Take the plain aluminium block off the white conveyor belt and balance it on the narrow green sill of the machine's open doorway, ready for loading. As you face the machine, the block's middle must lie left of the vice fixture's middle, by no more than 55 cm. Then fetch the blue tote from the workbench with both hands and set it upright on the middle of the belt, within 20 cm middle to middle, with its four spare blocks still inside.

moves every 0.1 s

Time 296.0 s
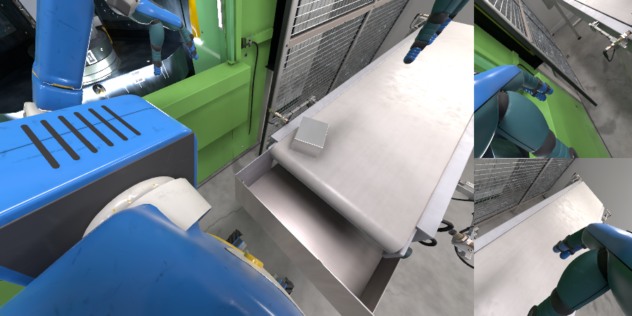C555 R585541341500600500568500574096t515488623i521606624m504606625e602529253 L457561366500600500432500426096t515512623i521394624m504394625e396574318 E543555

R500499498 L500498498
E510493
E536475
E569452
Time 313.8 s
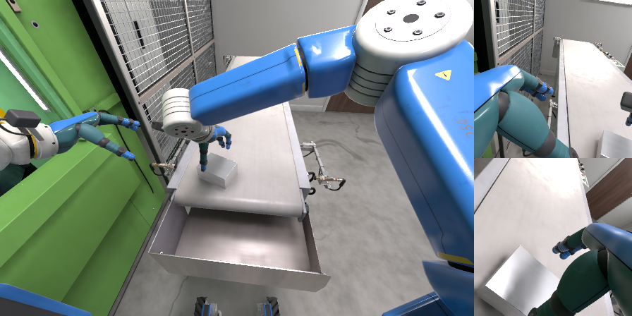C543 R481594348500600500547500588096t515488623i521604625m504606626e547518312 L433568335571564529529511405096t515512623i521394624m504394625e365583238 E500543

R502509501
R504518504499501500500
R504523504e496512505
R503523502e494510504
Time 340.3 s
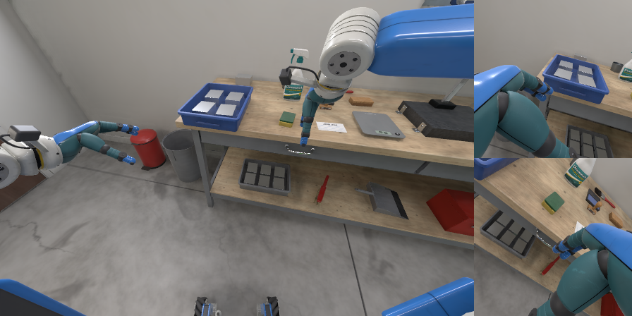C543 R543570346495599488534513593096t515488623i521605625m504607626e608513281 L430572336576556531531510405096t515512623i521394624m504394625e369591231 E500543

B549537484
B552538483
B556541481
B558543480
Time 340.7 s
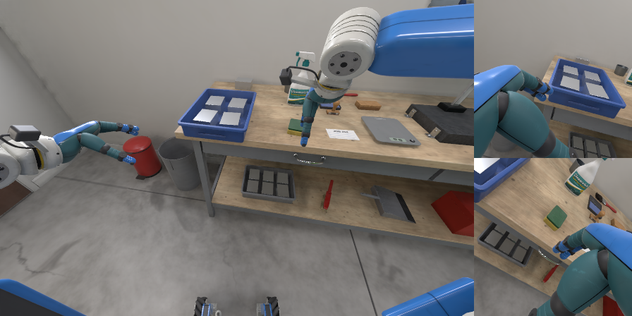C543 R543570346496599488534513593096t515488623i521605625m504607626e609513280 L430572336577556531531510405096t515512623i521394624m504394625e369591230 E500543

B560545480
B561546480
B560545480
B560545480
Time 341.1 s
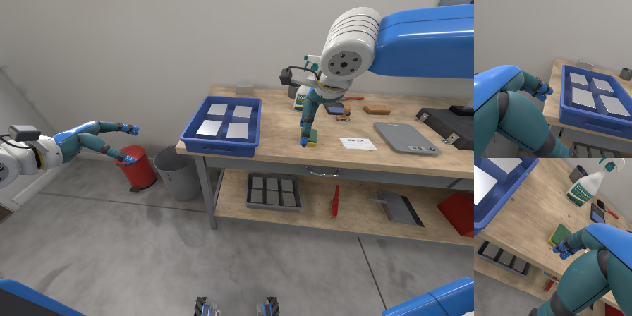C543 R543570346496599488534513593096t515488623i521605625m504607626e609513279 L431572336577556531531510405096t515512623i521394624m504394625e370591230 E500543

B559543481
B556541482
B553539482
B548536483
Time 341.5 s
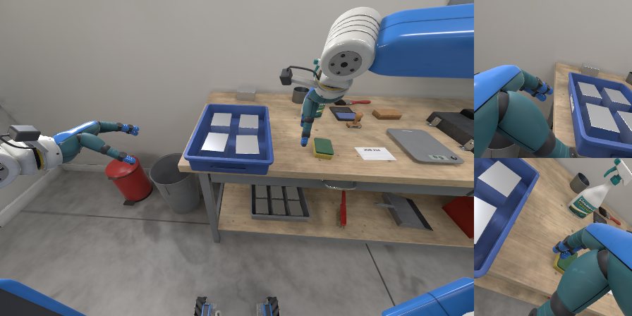C543 R543570346496599488534513593096t515488623i521605625m504607626e610513279 L431573335577556531531509405096t515512623i521394624m504394625e370591230 E500543

B544533485
B540530487
B534526489
B528521491
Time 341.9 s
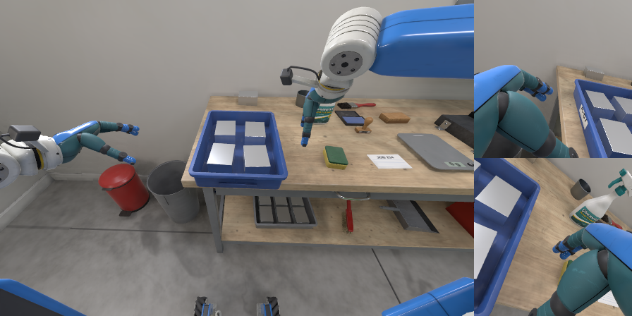C543 R544570346496599487534513593096t515488623i521605625m504607626e609513280 L431573335577556531531509405096t515512623i521394624m504394625e370591231 E500543

B522517493
B515511495
B508506497
hold
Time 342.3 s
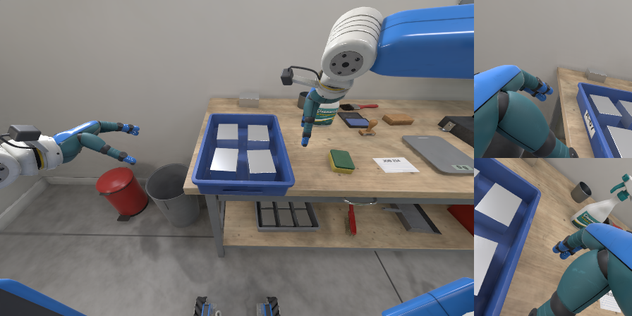C543 R544570346496599488534513593096t515488623i521605625m504607626e609513281 L431573335577556531531509405096t515512623i521394624m504394625e369591233 E500543

hold
hold
hold
hold
